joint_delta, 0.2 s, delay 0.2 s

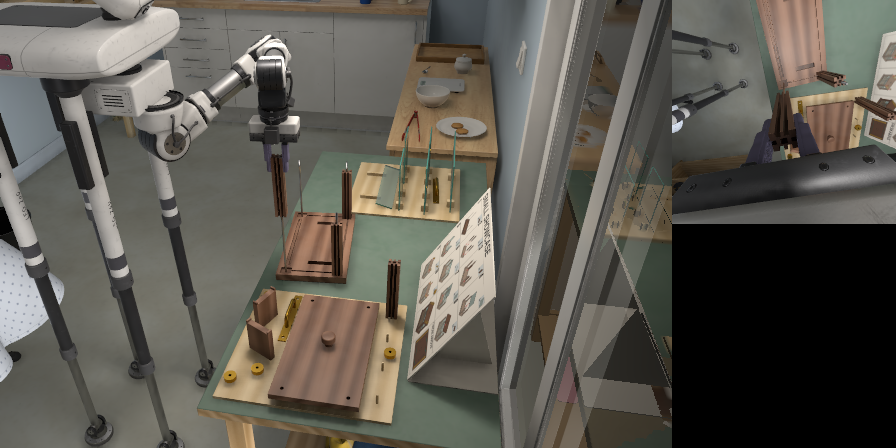R joints -55 112 65 123 58 97 9, 573 -87 339, 0 0 -100, 100 10 0, 28. Torso joints 648. Base. Camera 963 -1249 965, -18 82 -55, 98 20 -1

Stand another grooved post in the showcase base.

R500456587563584436480473 B500500500
